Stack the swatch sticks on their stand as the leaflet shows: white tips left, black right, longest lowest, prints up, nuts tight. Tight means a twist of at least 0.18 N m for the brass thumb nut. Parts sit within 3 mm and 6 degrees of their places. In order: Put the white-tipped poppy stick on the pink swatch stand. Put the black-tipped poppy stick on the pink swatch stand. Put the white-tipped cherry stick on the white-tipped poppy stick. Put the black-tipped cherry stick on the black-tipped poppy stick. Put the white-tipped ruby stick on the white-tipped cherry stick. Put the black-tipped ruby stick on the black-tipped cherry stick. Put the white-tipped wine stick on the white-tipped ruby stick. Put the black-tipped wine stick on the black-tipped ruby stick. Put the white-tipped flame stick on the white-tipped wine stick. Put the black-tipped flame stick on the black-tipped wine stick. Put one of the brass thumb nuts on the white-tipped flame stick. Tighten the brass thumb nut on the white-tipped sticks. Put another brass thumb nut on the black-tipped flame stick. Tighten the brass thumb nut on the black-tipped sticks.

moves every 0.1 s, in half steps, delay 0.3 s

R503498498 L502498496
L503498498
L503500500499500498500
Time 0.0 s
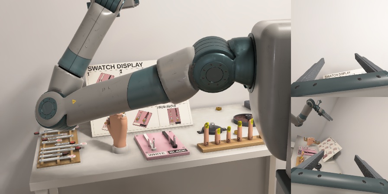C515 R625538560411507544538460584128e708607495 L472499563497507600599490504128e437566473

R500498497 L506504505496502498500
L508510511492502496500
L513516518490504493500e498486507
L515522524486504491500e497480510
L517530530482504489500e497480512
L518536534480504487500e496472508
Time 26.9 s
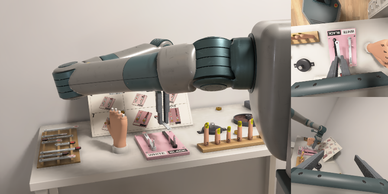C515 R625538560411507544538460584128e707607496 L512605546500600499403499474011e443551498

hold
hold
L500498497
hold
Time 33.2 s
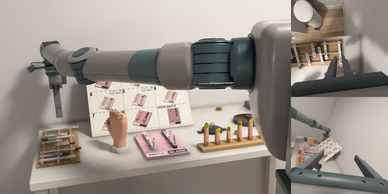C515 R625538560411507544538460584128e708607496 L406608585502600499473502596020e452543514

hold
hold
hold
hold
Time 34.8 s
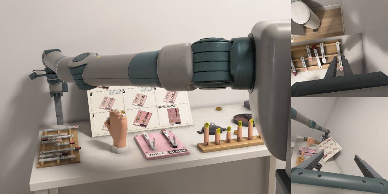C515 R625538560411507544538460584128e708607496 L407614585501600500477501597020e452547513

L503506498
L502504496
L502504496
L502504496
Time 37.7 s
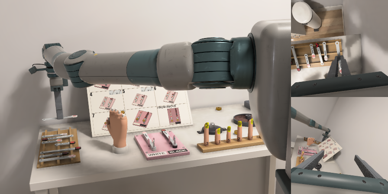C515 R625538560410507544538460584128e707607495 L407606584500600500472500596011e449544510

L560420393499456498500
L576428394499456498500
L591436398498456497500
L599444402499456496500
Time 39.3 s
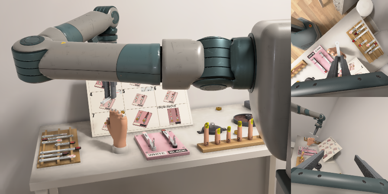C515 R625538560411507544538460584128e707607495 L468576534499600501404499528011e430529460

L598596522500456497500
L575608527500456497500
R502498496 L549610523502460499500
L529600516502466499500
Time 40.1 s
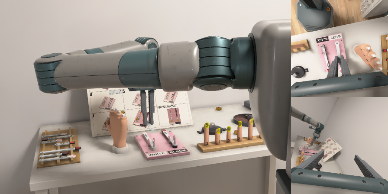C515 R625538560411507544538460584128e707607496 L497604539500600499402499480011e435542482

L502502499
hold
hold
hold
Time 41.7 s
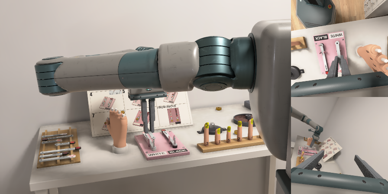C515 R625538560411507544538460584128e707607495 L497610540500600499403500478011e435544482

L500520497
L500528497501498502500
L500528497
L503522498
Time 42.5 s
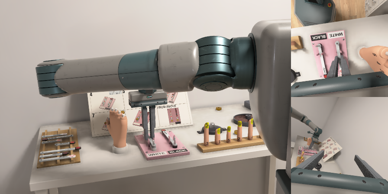C515 R625538560411507544538460584128e707607495 L497617540500600500403499477011e435545482

L502498499500500500510
L502498499500500500509
hold
hold
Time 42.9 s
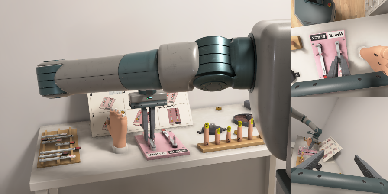C515 R625538560411507544538460584128e707607495 L497617540500600499403500477011e435546482

L500494497
L502474499500504500500
L498452501500508500500
L486428515500520500500
L469416528500534500500
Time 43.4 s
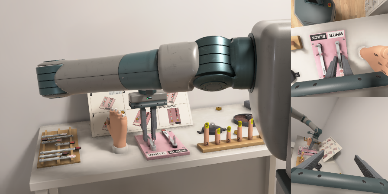C515 R625538560411507544538460584128e707607495 L497617540500600499403500477020e435546482

L451414544500542500500
L434422552500548500500
L420432554501548502500
L410440549501550502500
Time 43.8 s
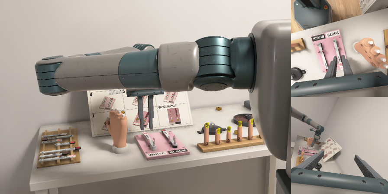C515 R625538560411507544538460584128e707607495 L494606543500600499401500490020e435543482

L401448544501550502500
L395456536501550502500
L387464526501548502500
L384472514501548502500
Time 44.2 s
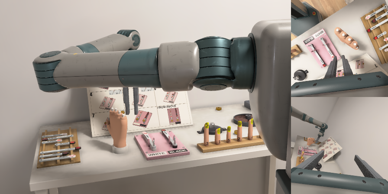C515 R625538560411507544538460584128e707607495 L480595552500600500402500518020e435541482

L381480501501550502500
L380488487501550502500
L383498473501550502500
L386506460501550502500
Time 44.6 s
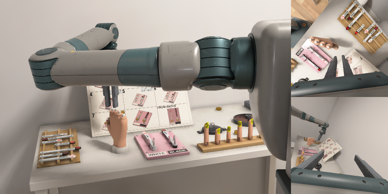C515 R625538560411507544538460584128e707607495 L461589556501600499411501545020e433538478

L392516448501550502500
L399522438501550502500
L408534429501548502500
L418542424501548502500e493468423
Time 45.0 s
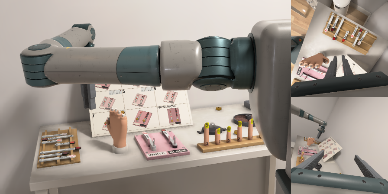C515 R625538560411507544538460584128e707607495 L442590551501600499428501569020e431534469

L430556422501550502500
L442566426502548499500
L458572437500544500500
L471570451500536500500
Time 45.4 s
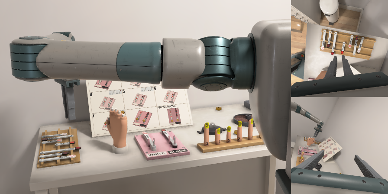C515 R625538560411507544538460584128e707607495 L426596540500600500450500587020e430527456

L486558471500524500500
L492542483501514502500
L498524491
L501510494
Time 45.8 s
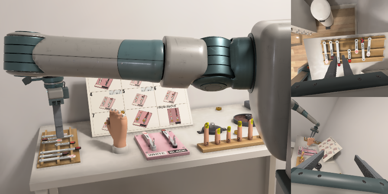C515 R625538560411507544538460584128e707608495 L419608530501600500473501596020e430524447

hold
L502498499500500500500
hold
hold
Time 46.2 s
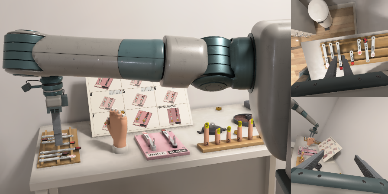C515 R625538560411507544538460584128e707607495 L419613528500600500477500597020e430523447

L498510497
L492522496
L492526496
L496522498
L500514497
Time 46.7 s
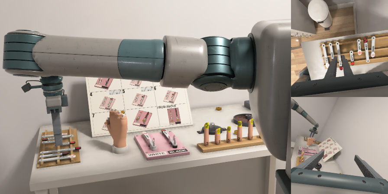C515 R625538560411507544538460584128e707607495 L419613528500600500477500597020e430524447

L502508499
L502506499
L502506499
L500506497
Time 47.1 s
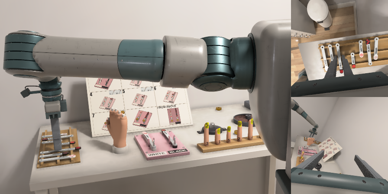C515 R625538560411507544538460584128e707607495 L417617528501600500477500597020e430524448

L500504497
L502502496
hold
L502500499
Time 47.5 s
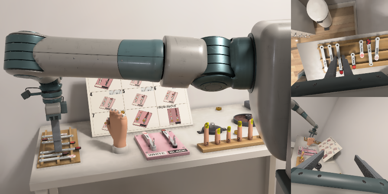C515 R625538560411507544538460584128e707607495 L417619528500600500477500597020e430524448

hold
L502498499500502500480
hold
hold
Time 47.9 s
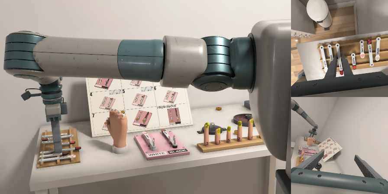C515 R625538560411507544538460584128e707607495 L418620528500600500477500597020e430525448

hold
hold
hold
hold
hold
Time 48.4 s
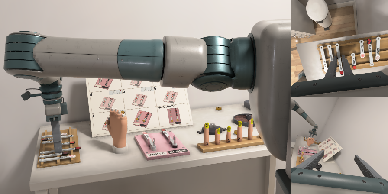C515 R625538560411507544538460584128e707607495 L418620528501600500478500597020e430525449

L502494499
L502486499
L500474497
L500460497
L502454499
L502458499
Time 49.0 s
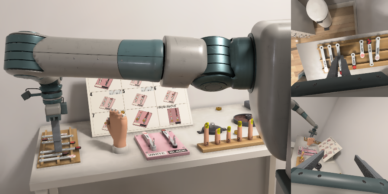C515 R625538560411507544538460584128e707608495 L418619528500600500478500597011e430525448

L503470498
hold
hold
L502494499
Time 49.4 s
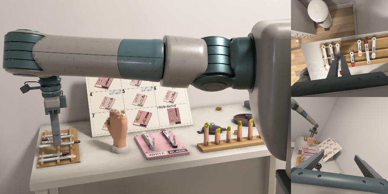C515 R625538560411507544538460584128e707608495 L417613528500600500478500597011e430523447

hold
hold
L503474498500492500500
L507448500500482500500
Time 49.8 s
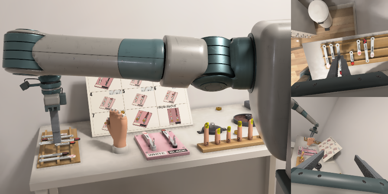C515 R625538560411507544538460584128e707608495 L418611528501600500478500597011e430523446

L520414500500470500500
L537392503500462500500
L558382504500456500500e500498497
L579384506500454500500e499506506
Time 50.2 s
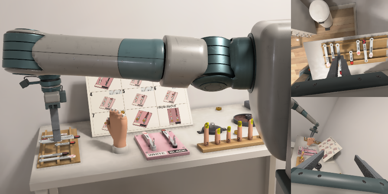C515 R625538560411507544538460584128e707608495 L418608528501600500474500596011e430522446

L599396509500452500500
L613410511499452498500
L624428513499452498500
L632442514499452498500
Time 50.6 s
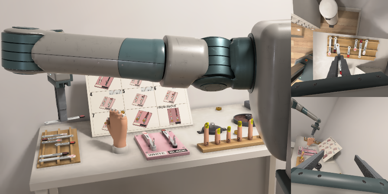C515 R625538560411507544538460584128e707608495 L426590529500600500452500588011e430521444

L641458515499452498500
L645472514499452498500
L646486516500452497500
L648498515500452497500
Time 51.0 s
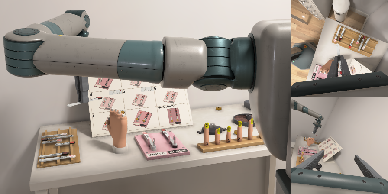C515 R625538560411507544538460584128e707607495 L445576532499600500429499571011e430523450

L648510515500452497500
L646522516499452498500
L644534516499452498500e532554621
L638546515499452498500e544550619
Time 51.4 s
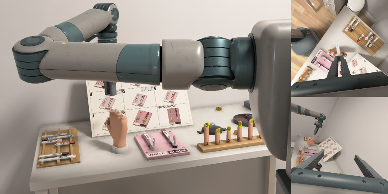C515 R625538560411507544538460584128e707607495 L469573536499600501412499548011e430530464

L631560512499452498500e547552610
L623574511500452497500
L607592510502452499500
L590604508502452499500
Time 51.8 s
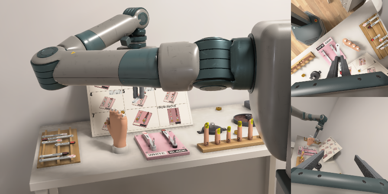C515 R625538560411507544538460584128e707608496 L492578539499600500402499522011e435539484

L565606504502458499500
L541596502502464499500
L522574499502476499500
L510552497
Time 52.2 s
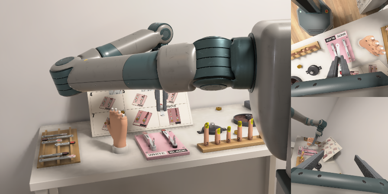C515 R625538560411507544538460584128e707607495 L511593542499600500400499494011e442549498

L504528499
L502512499
hold
hold
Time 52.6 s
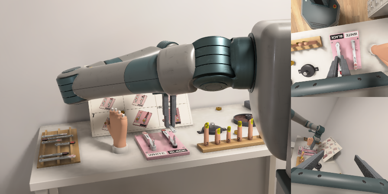C515 R625538560411507544538460584128e707607495 L516608542500600500403500477011e445556500

hold
L501502494
L501506494
L501508494
L500508497
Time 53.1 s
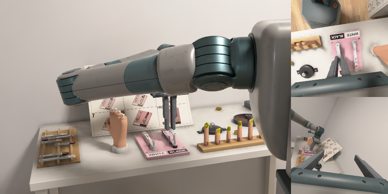C515 R625538560411507544538460584128e707607495 L516609542500600500403500477011e445556500

L500506497
L500506497
L500512497
L500522497
